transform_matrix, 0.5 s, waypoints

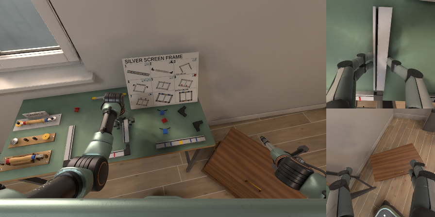R 337 -485 153, 50 -46 -73, -77 -63 -13, 126, tips 0 -75 146, 12 74 147, -12 74 147. L 531 213 24, 0 0 -100, 18 -98 0, 26, tips 0 21 145, 12 -22 146, -12 -22 146. Base. Head 0 56. Camera 124 -1 801, 56 0 -83, 0 -100 0
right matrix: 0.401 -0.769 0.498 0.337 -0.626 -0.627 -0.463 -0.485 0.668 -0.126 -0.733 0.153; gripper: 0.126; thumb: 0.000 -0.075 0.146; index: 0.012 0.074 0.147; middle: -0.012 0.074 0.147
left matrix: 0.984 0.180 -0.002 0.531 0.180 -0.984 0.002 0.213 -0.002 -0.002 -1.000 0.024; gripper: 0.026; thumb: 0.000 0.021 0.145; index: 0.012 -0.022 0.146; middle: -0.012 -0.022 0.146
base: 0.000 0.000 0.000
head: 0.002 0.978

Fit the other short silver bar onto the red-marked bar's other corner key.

right matrix: 0.401 -0.769 0.498 0.336 -0.626 -0.627 -0.464 -0.485 0.669 -0.125 -0.733 0.153
left matrix: 0.984 0.178 -0.001 0.530 0.178 -0.984 0.002 0.213 0.000 -0.002 -1.000 0.019; gripper: 0.012; thumb: 0.000 0.005 0.140; index: 0.012 -0.011 0.143; middle: -0.012 -0.009 0.143
